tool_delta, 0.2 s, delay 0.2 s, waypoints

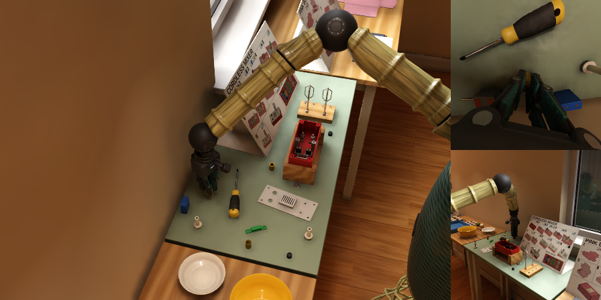R -106 1347 1065, 0 100 1, -68 1 -73, 11. Base. Camera 1393, -3 74 67, 100 4 0

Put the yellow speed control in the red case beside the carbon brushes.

R501498478500500500497 B500500500
